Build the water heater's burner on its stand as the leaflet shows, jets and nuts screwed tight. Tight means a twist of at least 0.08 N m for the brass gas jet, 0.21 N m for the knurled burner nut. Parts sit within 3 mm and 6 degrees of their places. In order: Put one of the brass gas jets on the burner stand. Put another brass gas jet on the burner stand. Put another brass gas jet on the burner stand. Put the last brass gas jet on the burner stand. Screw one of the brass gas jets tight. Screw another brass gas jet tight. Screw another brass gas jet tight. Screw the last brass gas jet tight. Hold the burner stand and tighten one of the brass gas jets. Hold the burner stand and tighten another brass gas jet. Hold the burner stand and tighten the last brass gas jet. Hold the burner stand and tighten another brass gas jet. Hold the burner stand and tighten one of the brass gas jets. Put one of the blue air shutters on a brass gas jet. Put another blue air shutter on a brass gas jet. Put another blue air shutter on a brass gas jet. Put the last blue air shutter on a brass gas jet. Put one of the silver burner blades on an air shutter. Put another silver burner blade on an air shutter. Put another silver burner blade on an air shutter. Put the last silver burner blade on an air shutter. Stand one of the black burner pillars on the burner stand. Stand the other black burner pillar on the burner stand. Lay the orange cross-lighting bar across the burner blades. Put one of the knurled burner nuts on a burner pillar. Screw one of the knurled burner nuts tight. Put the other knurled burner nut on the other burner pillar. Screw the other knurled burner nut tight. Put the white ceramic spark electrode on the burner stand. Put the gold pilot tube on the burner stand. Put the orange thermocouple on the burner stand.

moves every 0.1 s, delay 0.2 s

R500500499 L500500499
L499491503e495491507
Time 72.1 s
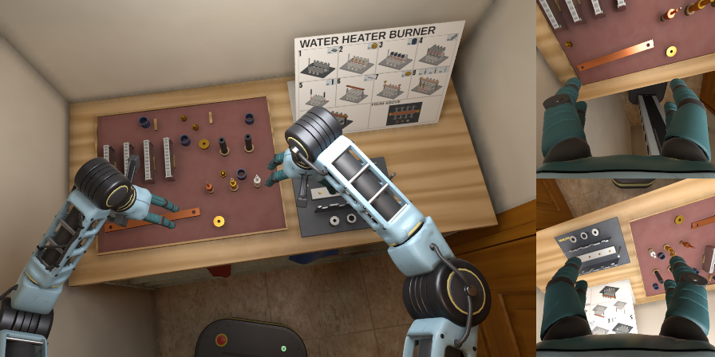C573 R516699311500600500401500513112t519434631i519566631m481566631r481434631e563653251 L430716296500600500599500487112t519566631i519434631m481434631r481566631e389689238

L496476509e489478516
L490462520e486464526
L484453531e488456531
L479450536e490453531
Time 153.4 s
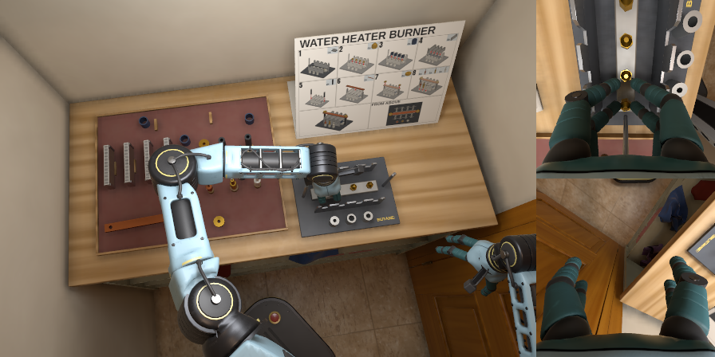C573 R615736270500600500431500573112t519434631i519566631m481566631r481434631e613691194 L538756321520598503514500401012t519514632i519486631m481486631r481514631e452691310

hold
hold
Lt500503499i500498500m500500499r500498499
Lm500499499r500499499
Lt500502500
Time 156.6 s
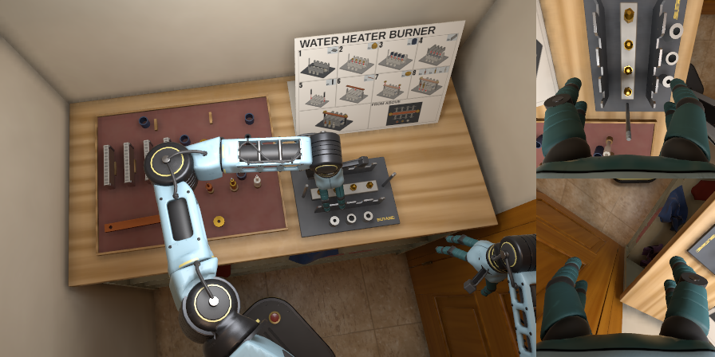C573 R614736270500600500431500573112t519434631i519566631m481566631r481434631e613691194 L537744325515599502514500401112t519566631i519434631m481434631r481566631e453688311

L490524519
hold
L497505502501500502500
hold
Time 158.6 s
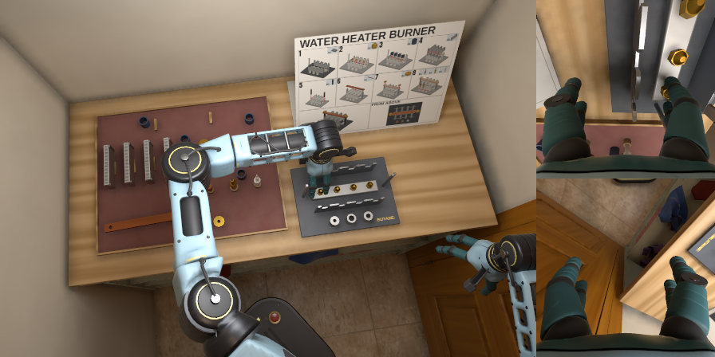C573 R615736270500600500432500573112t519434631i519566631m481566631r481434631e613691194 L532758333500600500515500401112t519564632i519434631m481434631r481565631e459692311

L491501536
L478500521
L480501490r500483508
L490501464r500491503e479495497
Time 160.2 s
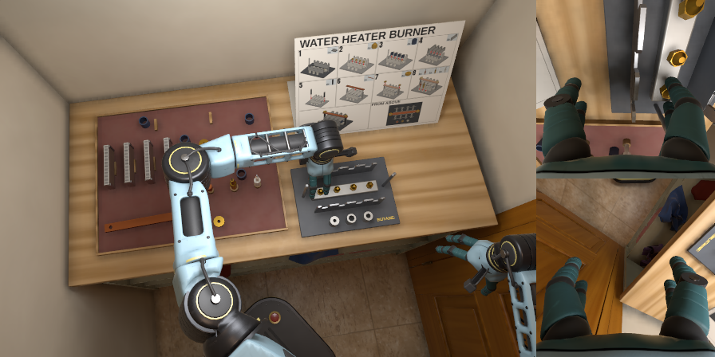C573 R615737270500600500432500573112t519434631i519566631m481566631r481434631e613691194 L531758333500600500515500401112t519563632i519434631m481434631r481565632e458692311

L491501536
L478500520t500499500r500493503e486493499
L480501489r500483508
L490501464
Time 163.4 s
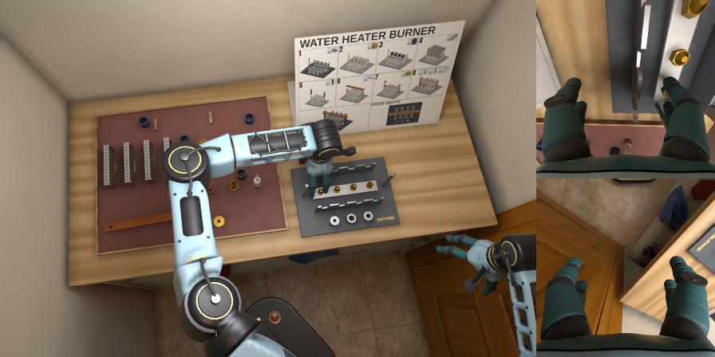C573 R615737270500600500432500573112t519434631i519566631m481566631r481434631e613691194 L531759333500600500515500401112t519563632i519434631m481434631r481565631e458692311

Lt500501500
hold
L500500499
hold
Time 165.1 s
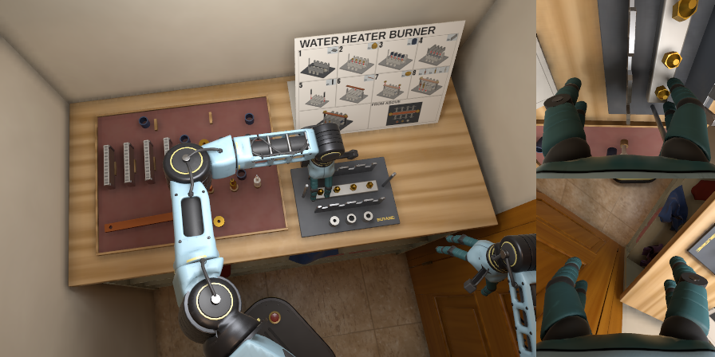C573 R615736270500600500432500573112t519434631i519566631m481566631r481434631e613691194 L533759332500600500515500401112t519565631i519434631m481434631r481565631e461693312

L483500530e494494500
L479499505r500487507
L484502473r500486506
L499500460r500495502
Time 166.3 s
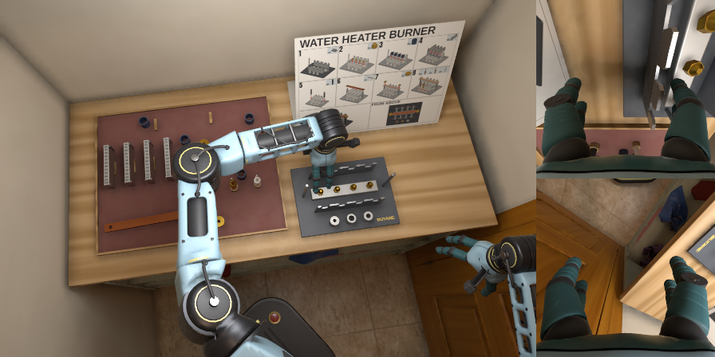C573 R615737270500600500431500573112t519434631i519566631m481566631r481434631e613691194 L531759342500600500514500401112t519567631i519434631m481434631r481570630e461692312

L516500467r500499500
L520502492t498508497r500501499
L515500526e525501504
L500501539t499501500r500501500
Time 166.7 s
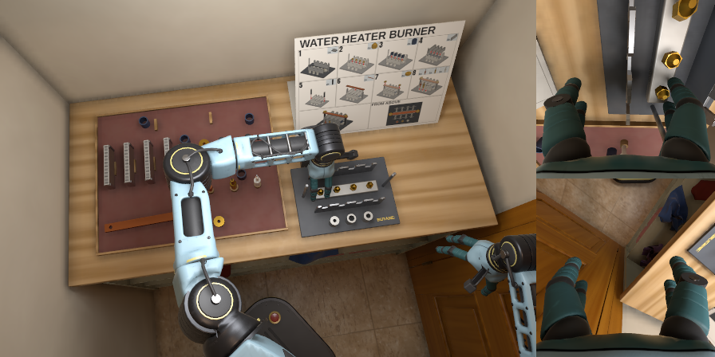C573 R615736270500600500432500573112t519434631i519566631m481566631r481434631e613691194 L532759332500600500515500401112t519564632i519434631m481434631r481565631e459692311

L483501530
L478500505r500487507
L484502473r500486506
L499500460r500495502
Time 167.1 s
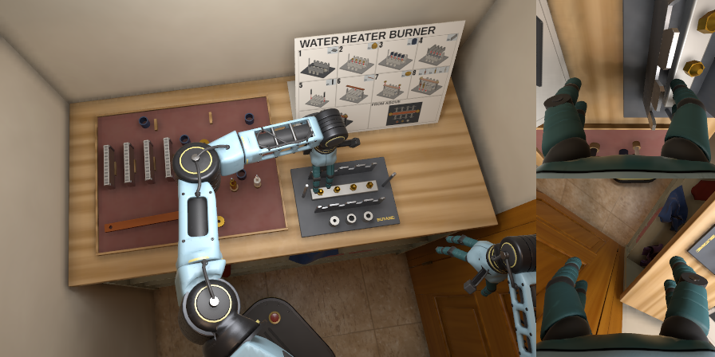C573 R615737270500600500431500573112t519434631i519566631m481566631r481434631e613691194 L531759342500600499514500401112t518566631i519434631m481434631r481570630e461692312

L516500467r500499500
L521502480t498509497r500502499
Lt499505498
L509500499t500501499r500501500
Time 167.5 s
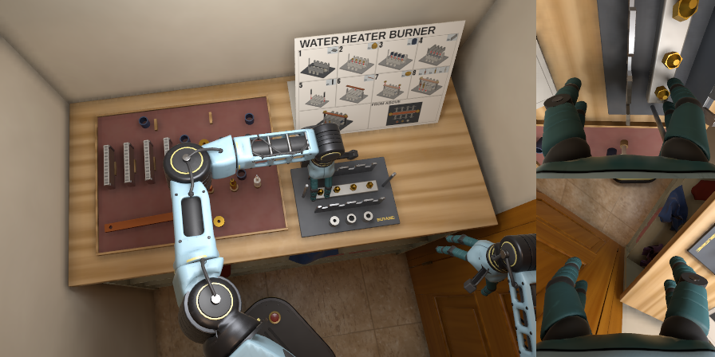C573 R615736270500600500432500573112t519434631i519566631m481566631r481434631e613691194 L532759332500600500515500401112t519564632i519434631m481434631r481565631e459692311

hold
Lt500499500
hold
L499501503
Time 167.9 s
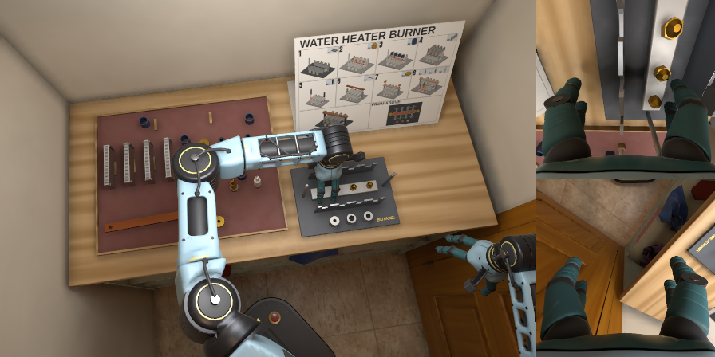C573 R614736270500600500431500573112t519434631i519566631m481566631r481434631e613691194 L536759332500600500514500401112t518566631i519434631m481434631r481566631e463693312

L498501521
L495501538
L486500536
L477500520r500492503
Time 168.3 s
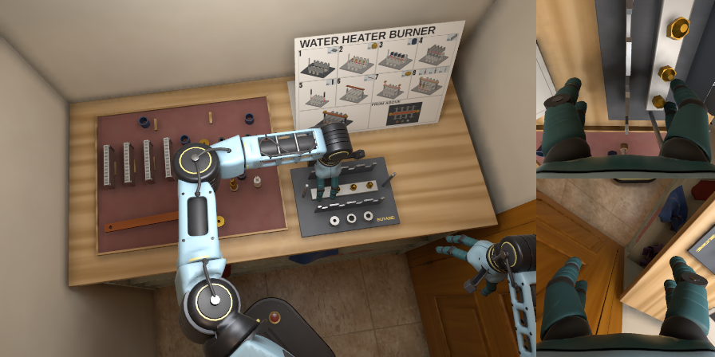C573 R615736270500600500432500573112t519434631i519566631m481566631r481434631e613691194 L535759336500600499514500401112t518566631i519434631m481434631r481574628e464693312

L480502489r500483508
L490502463r500491504
L508500461r500498501e498498500
L520501477
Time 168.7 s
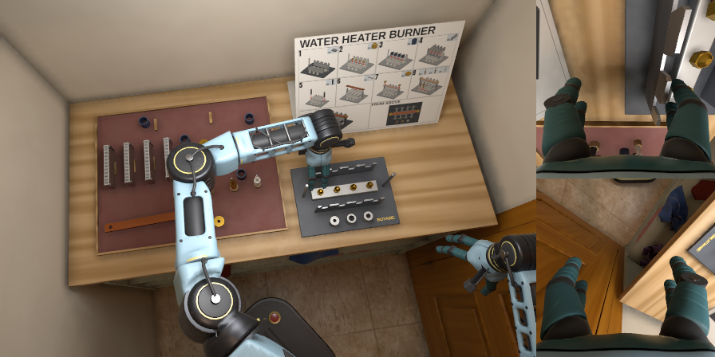C573 R615737271500600500431500573112t519434631i519566631m481566631r481434631e613691194 L530759340500600500514500401112t518566631i519434631m481434631r481566631e460693312

L518500509t498508498
L509500536
L491501536t500501500
L479500521t500499500
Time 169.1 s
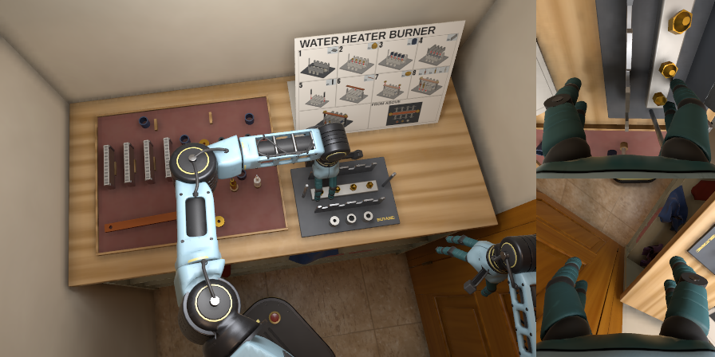C573 R615736270500600500431500573112t519434631i519566631m481566631r481434631e613691194 L534759336499600500514500401112t518567631i519434631m481434631r481572629e463693312

L480501489r500484507
L490501463r500492503
L508500461r500498501
L520501477
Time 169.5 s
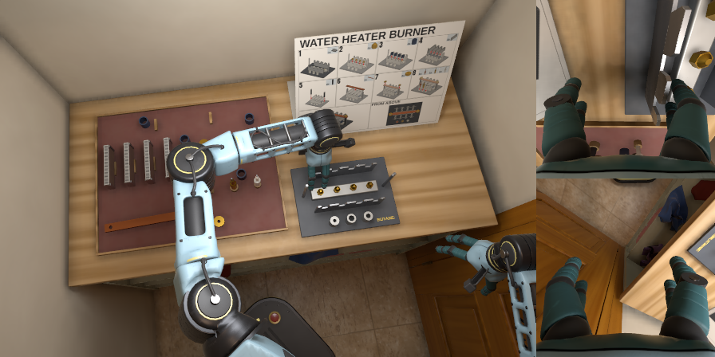C573 R615737270500600500431500573112t519434631i519566631m481566631r481434631e613691194 L530759340500600500514500401112t518566631i519434631m481434631r481566631e460692312

L518501510t498508498
L509500536t500502499
L491501536
L479499520t500499500
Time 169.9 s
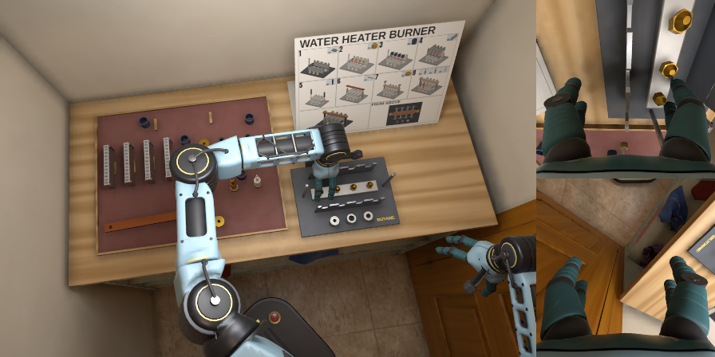C573 R614736270500600500432500573112t519434631i519566631m481566631r481434631e613691194 L534759335500600500514500401112t518567631i519434631m481434631r481567631e462693312

L480501489r500484507e478492498
L490501464r500492503
L508500462r500498501
L520501477
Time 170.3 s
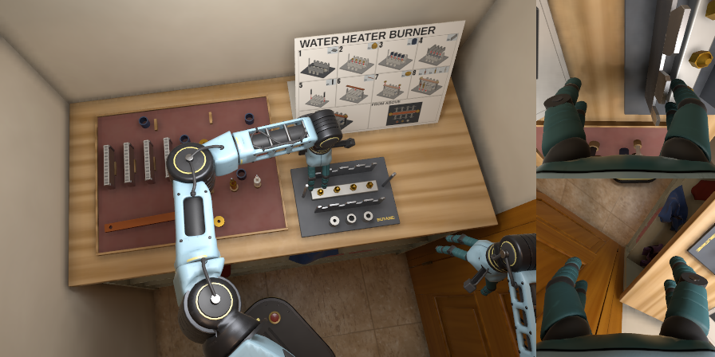C573 R614737270500600500431500573112t519434631i519566631m481566631r481434631e613691194 L530759338500600501515501401112t519562632i519434631m481434631r481565631e459692311

L518501508t498509497
L509500535
L491501536t500501500
L479500521t500499500
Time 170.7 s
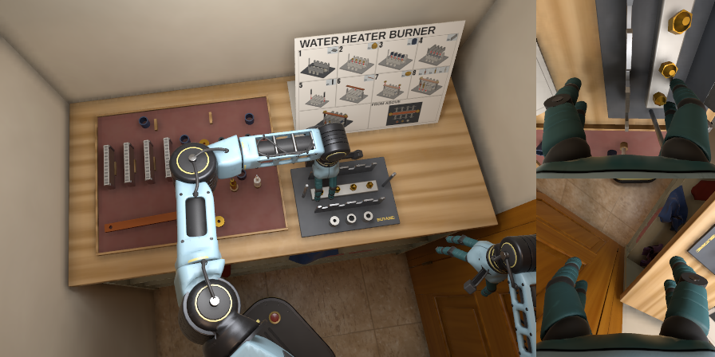C573 R614736270500600500432500573112t519434631i519566631m481566631r481434631e613691194 L534759335500600500515500401112t518566631i519434631m481434631r481567631e462693312

L480502489r500485507
L489501464
L502500464r500498501
L510502478t500506499
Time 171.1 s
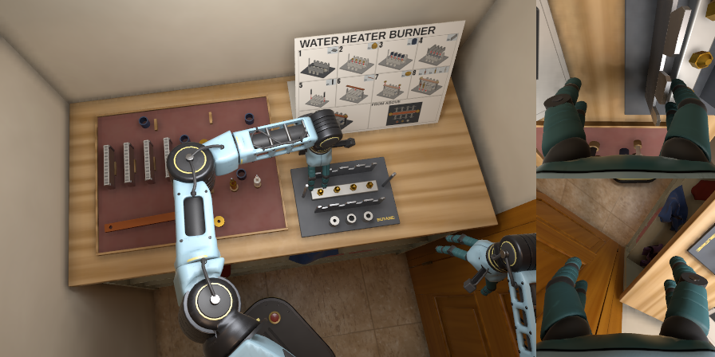C573 R614737270500600500431500573112t519434631i519566631m481566631r481434631e613691194 L530759338501600501515501401111t519561632i519434631m481434631r481566631e458692311

L511504489t499517496
Lt499514495
hold
Lt500499500
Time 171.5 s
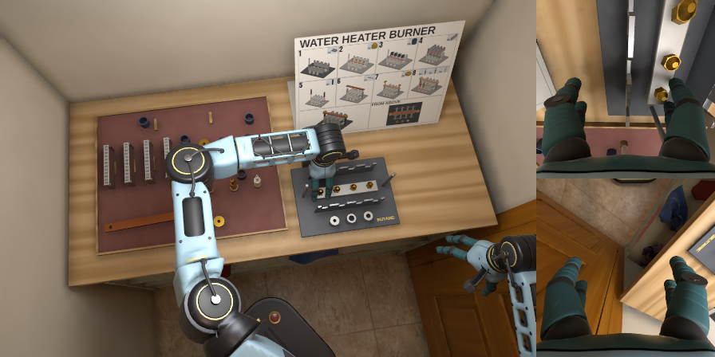C573 R615736270500600500432500573112t519434631i519566631m481566631r481434631e613691194 L532759333500600500515500401112t519566631i519434631m481434631r481566632e459693311

hold
Lt500496502
L502501498t500498501
L508501495
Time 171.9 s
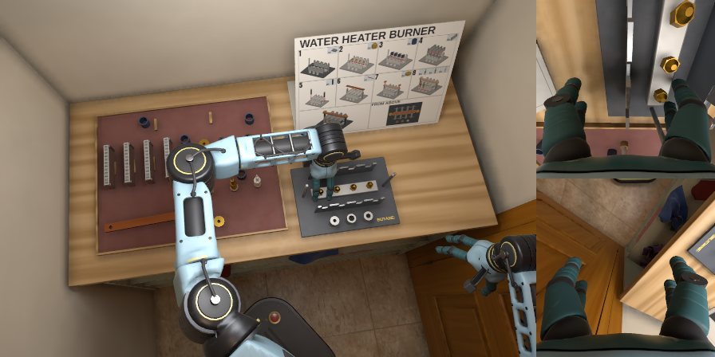C573 R615736270500600500432500573112t519434631i519566631m481566631r481434631e613691194 L533759333500600500514500401112t519567631i519434631m481434631r481566632e460693312

L509501506
L506500527
L495500537
L481500530
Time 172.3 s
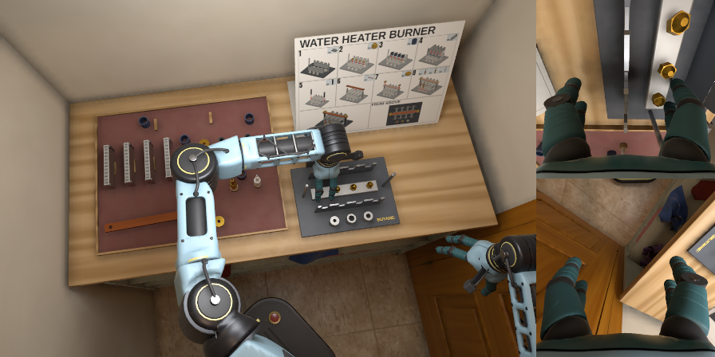C573 R615736270500600500432500573112t519434631i519566631m481566631r481434631e613691194 L535759334500600500514500401112t519566631i519434631m481434631r481566631e462693312

L478500505r500486506
L484502473r500486506e477493497
L499500460r500496501
L516499468
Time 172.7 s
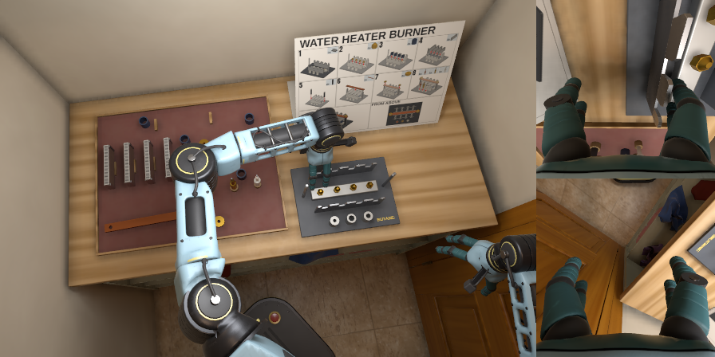C573 R615737270500600500431500573112t519434631i519566631m481566631r481434631e613691194 L530759341500600500514500401112t519566631i519434631m481434631r481567631e461693312

L521502492t498510497
L515501524t498509497r500501500
L500501538t499503499
L483501530t500499500
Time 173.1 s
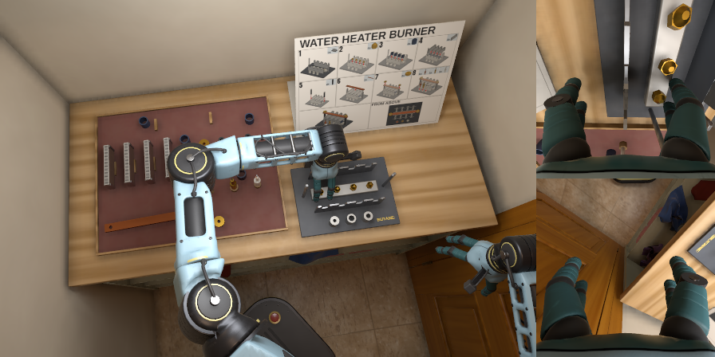C573 R615736270500600500432500573112t519434631i519566631m481566631r481434631e613691194 L535759335500600500514500401112t518567631i519434631m481434631r481567631e463693312

L479500505r500488506
L484502473r500487506
L499500460r500496502
L516499468r500499500
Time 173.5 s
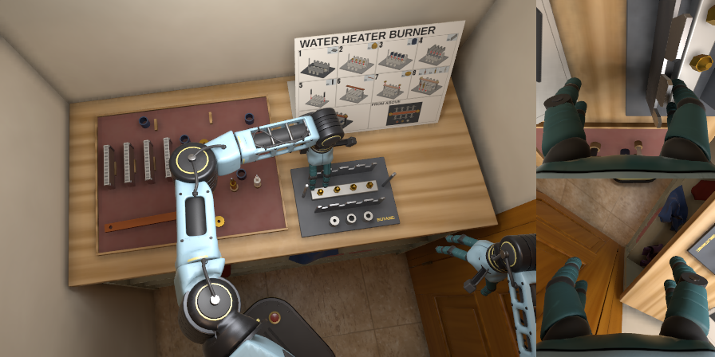C573 R615737270500600500431500573112t519434631i519566631m481566631r481434631e613691194 L530759341500600500514500401112t518566631i519434631m481434631r481568631e462693312

L521502492t499511497r500501499
L515501525t499509497
L500500538t500503499
L483500530t500499500
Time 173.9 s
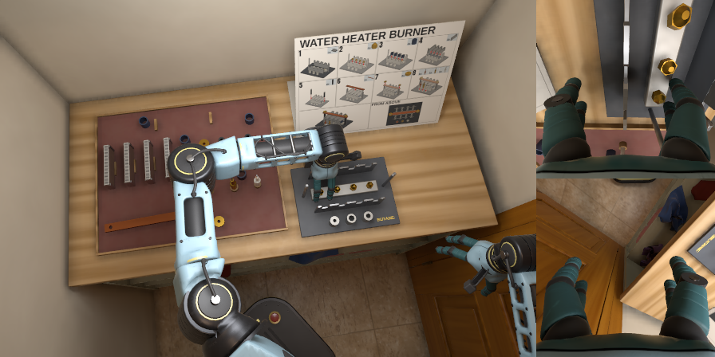C573 R614736270500600500432500573112t519434631i519566631m481566631r481434631e613691194 L534759333500600500515500401112t519566631i519434631m481434631r481565631e461693312

L479499506r500488506e482491499
L484502474r500487506e476493497
L496500462r500496502
L507500471
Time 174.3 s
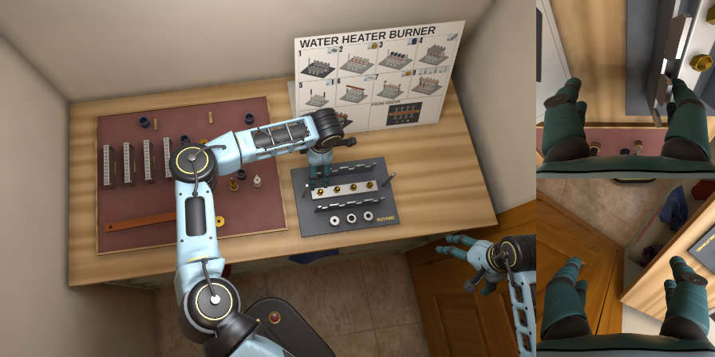C573 R615737270500600500431500573112t519434631i519566631m481566631r481434631e613691194 L530759340500600500514500401112t519566631i519434631m481434631r481566631e459692312

L510502485t498510497
L508501495t498512496
Lr500501500
Lt500500499
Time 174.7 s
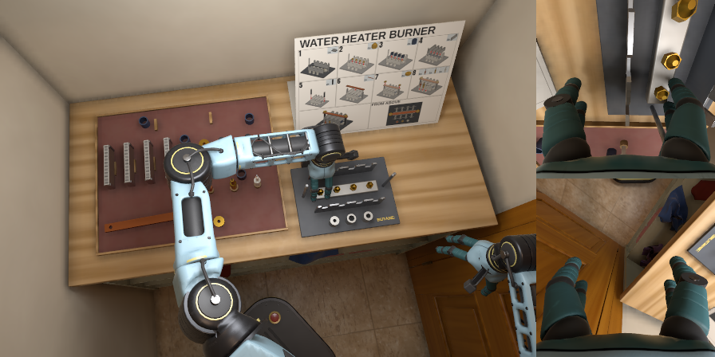C573 R615736270500600500432500573112t519434631i519566631m481566631r481434631e613691194 L532759333500600500515500401112t519566631i519434631m481434631r481565631e459692311

Lt500498501
hold
L501498499
L509488500
L519477501
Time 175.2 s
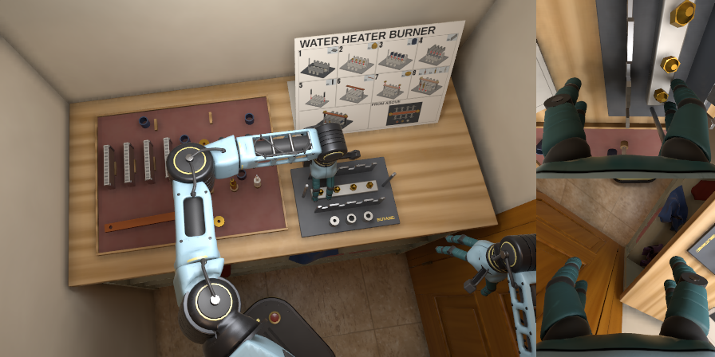C573 R614736270500600500431500573112t519434631i519566631m481566631r481434631e613691194 L533759333500600500514500401112t518566631i519434631m481434631r481566631e460692312

L528479502
L532489502
L525498502
hold
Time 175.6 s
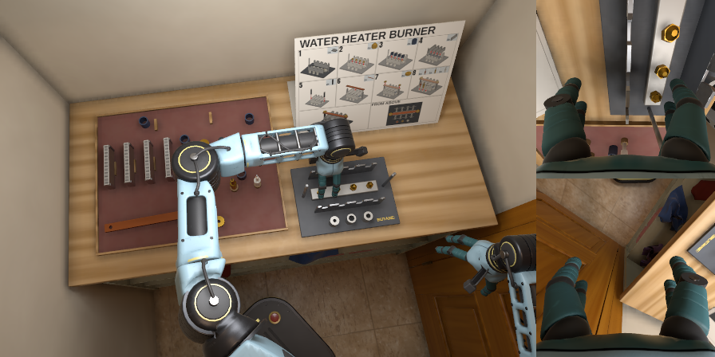C573 R614736270500600500432500573112t519434631i519566631m481566631r481434631e613691194 L537754334500600500514500401112t518566631i519434631m481434631r481566631e464692312

hold
hold
hold
hold
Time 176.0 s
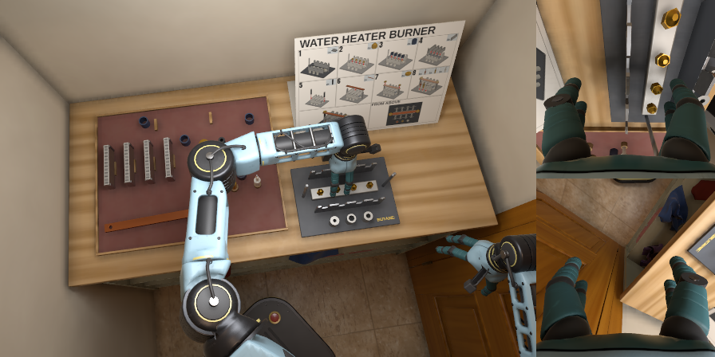C573 R615736270500600500431500573112t519434631i519566631m481566631r481434631e613691194 L544753335500600500514500401112t518566631i519434631m481434631r481566631e471693313

L500509499500501500500
L500516498
L505518496
L510513498
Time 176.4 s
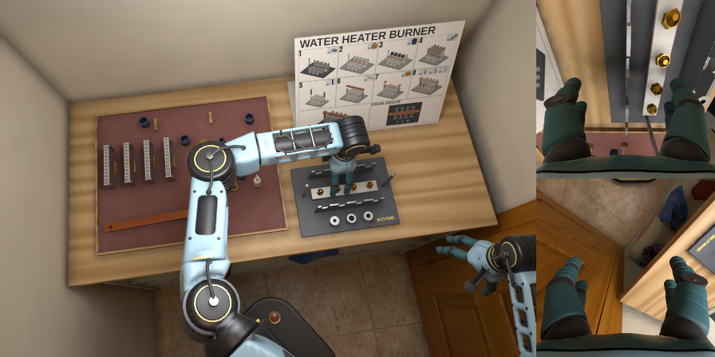C573 R615736270500600500432500573112t519434631i519566631m481566631r481434631e613691194 L544754335500600500514500401112t518566631i519434631m481434631r481566631e471693313

L508508516
L502504534
L487501535501500499500
L477500520r500492503e482495501
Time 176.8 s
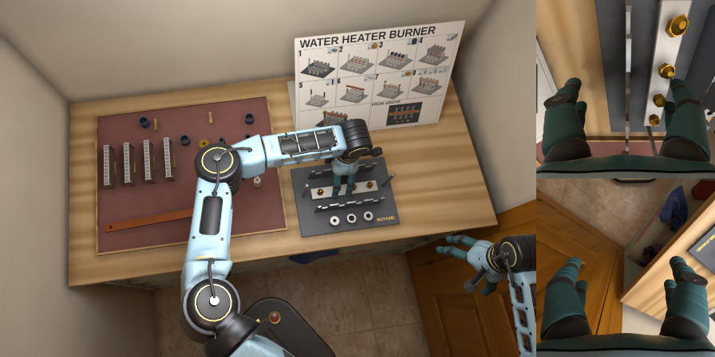C573 R615736270500600500432500573112t519434631i519566631m481566631r481434631e613691194 L546759338499600499513499401112t518566631i519434631m481434631r481573628e475695312

L479501490r500483507e474495501
L490502464r500491504e478497500
L508500461r500498501e498500500
L520502476
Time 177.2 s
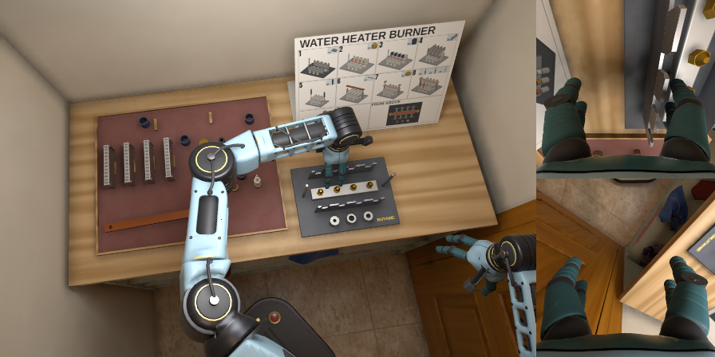C573 R614737271500600500431500573112t519434631i519566631m481566631r481434631e613691194 L541758340501600501514501401110t519561633i519434631m481434631r481565631e469694313

L518501508t498510496
L509500535t499503499
L491501536t500500499
L479500520t500499500
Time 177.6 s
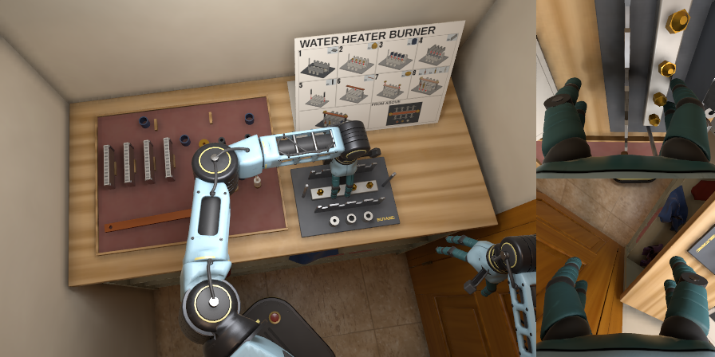C573 R615736270500600500432500573112t519434631i519566631m481566631r481434631e613691194 L546759336500600500513500401112t519567631i519434631m481434631r481566631e472694313

L481500490r500485507
L490501464r500492503
L508499462r500498501
L519501476
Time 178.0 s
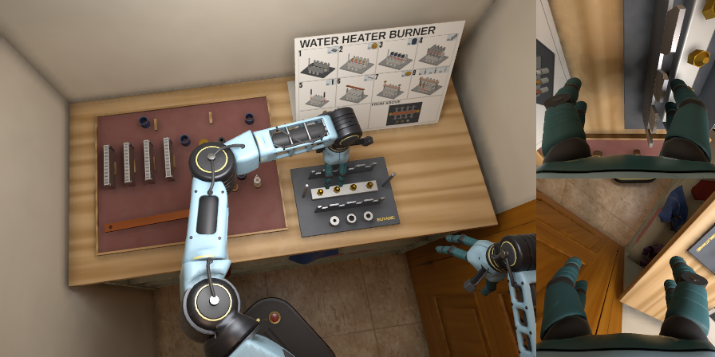C573 R615737270500600500432500573112t519434631i519566631m481566631r481434631e613691194 L541758340501600501514501401111t520561632i519434631m481434631r481565631e469694312

L518501509t498508498
L509501535t499502500
L491501536
L479500520t500499500r500494502e485494501
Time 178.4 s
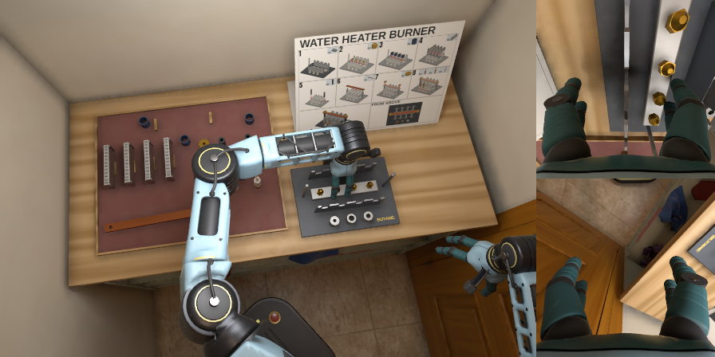C573 R614736270500600500432500573112t519434631i519566631m481566631r481434631e613691194 L546758336500600500513500401112t519567631i519434631m481434631r481566631e472695312

L480500490r500485507
L490501464r500492503
L508500462r500498501
L520502476
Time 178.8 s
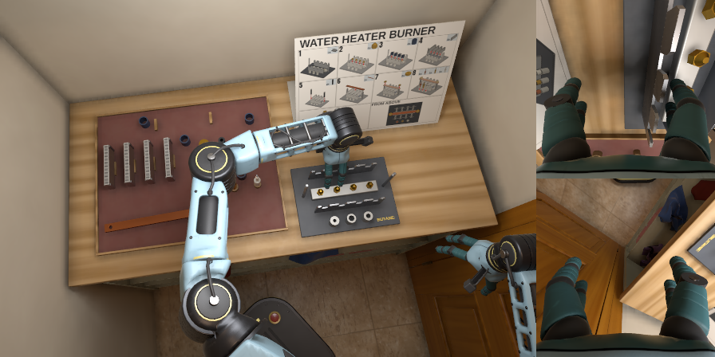C573 R615737270500600500431500573112t519434631i519566631m481566631r481434631e613691194 L541758340501600501514501401111t520561633i519434631m481434631r481566631e469694313

L518502508t498510497
L509500535t499503499
L491501536
L478500520t500499500
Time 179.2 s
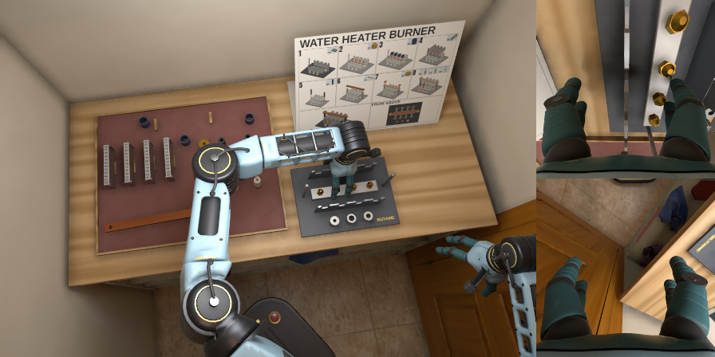C573 R615736270500600500432500573112t519434631i519566631m481566631r481434631e613691194 L546759336500600501513500401112t519567631i519434631m481434631r481567631e472695312

L480500490r500485507
L490501464r500492503
L508500462r500498501e497500500
L520502476e516502500
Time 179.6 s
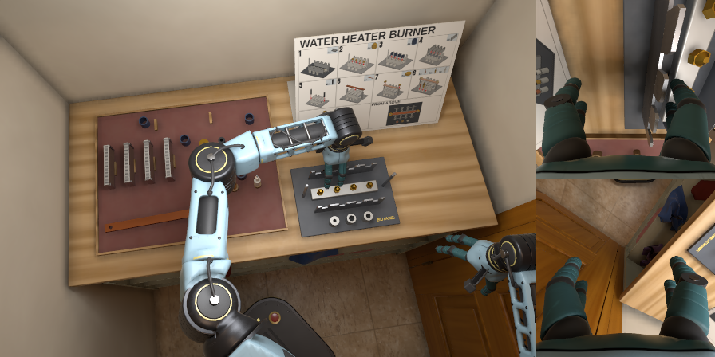C573 R615737270500600500432500573112t519434631i519566631m481566631r481434631e613691194 L541758340501600501514501401110t520561633i519434631m481434631r481566631e469694312

L518501508t498510497e525500501
L509500535t499503499
L491501536t499500500
L478500521t500499500
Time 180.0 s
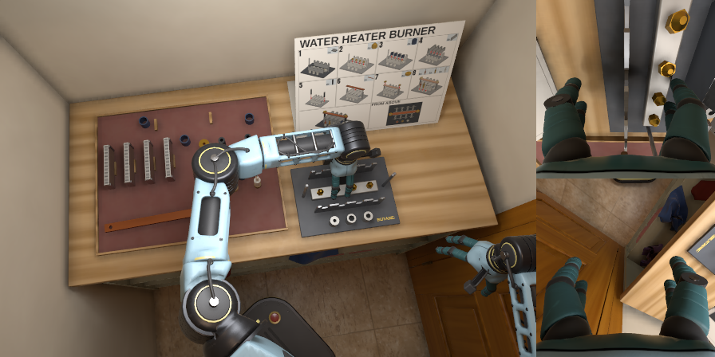C573 R615736270500600500431500573112t519434631i519566631m481566631r481434631e613691194 L546759338500600500513500401112t519567631i519434631m481434631r481571629e474694313

L480500490r500484507
L490501464r500491503
L508499462r500498501
L520502476
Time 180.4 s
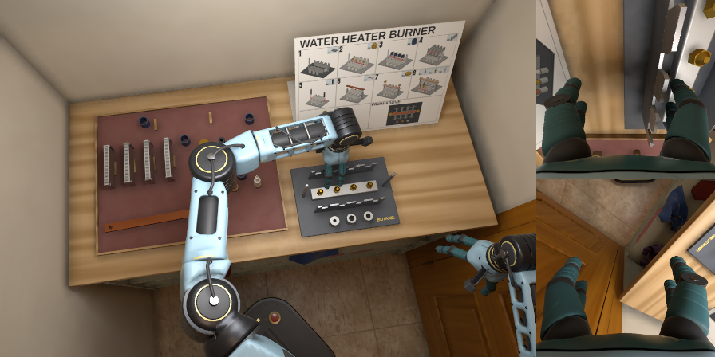C573 R615737270500600500431500573112t519434631i519566631m481566631r481434631e613691194 L541758340501600501514501401110t520561633i519434631m481434631r481565631e469694313

L518502508t498509497
L509501535t499503499
L491501536t500501500
L478500520t500499500
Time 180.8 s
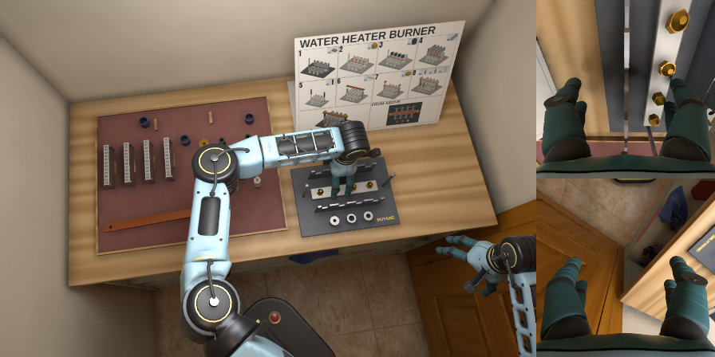C573 R615736270500600500431500573112t519434631i519566631m481566631r481434631e613691194 L546759338500600500513500401112t519567631i519434631m481434631r481572629e474695312

L481500490r500485507e477494501
L490501464r500492503
L508500462r500498501
L520501476t499506499
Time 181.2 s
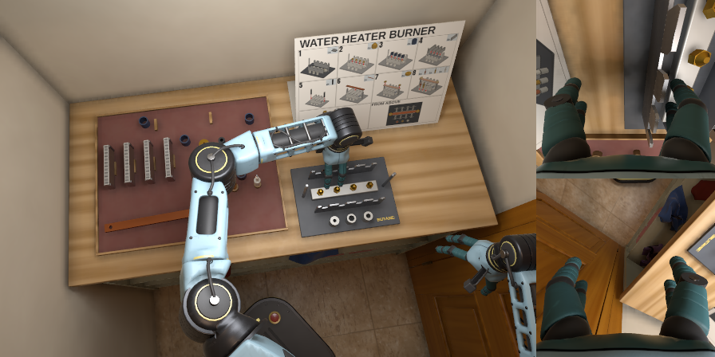C573 R615737270500600500431500573112t519434631i519566631m481566631r481434631e613691194 L541759341501600501513500401112t519565631i519434631m481434631r481567631e471694313

L518501508t498510498
L509500535t499502500
L491501537
L478500521
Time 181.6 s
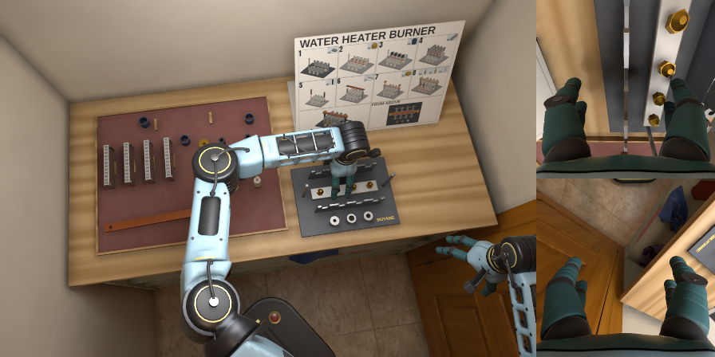C573 R615736270500600500431500573112t519434631i519566631m481566631r481434631e613691194 L546759338500600500513500401112t519568631i519434631m481434631r481571629e474695313

L480500490r500485507
L489501464r500492503
L503500464r500498501
L510502477
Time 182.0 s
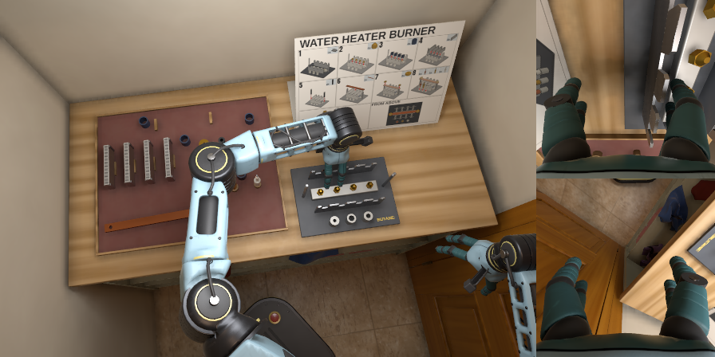C573 R615737270500600500431500573112t519434631i519566631m481566631r481434631e613691194 L541758340501600501514501401111t520561633i519434631m481434631r481566631e469694313

L509502491t498511496
Lt499505497
Lt500501499
Lt500499500
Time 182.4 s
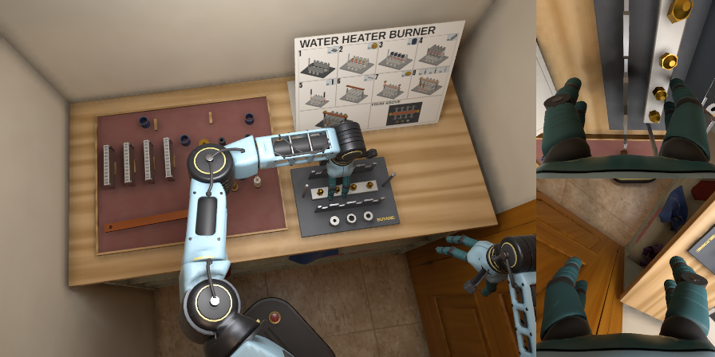C573 R614736270500600500431500573112t519434631i519566631m481566631r481434631e613691194 L543759334500600501514501401112t519568631i519434631m481434631r481566632e470695312

hold
hold
L505501497
L510501498
L509501516
